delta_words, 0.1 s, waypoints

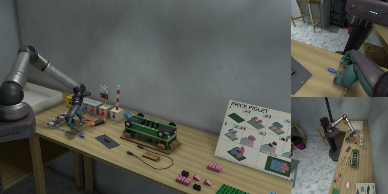R -379 893 1734, 32 91 -25, -62 0 -79, 14, tips 18 27 106, 17 68 107, 7 44 74, -10 40 66, -21 39 60. Base. Camera 943, 0 37 93, 100 0 0

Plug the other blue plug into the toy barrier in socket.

R right 1 down 2 near 1 tipaway 0 open 1t500500500i500501500m500500500l500500500 B500500500
